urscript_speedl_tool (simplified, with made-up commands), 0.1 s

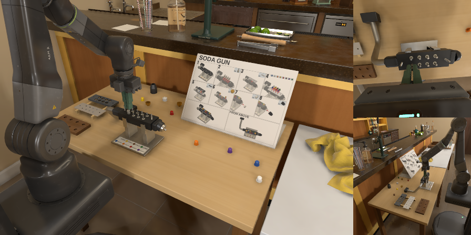R -194 486 854, 0 100 0, 85 0 -52, 4. Base. Camera 1416, -1 54 84, 100 2 0

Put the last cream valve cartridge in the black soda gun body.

speedl(in_tool([-0.002, -0.004, 0.024, 0.00, 0.00, 0.00]), a=5)
rq_move(254)
set_base([0.000, 0.000, 0.00])
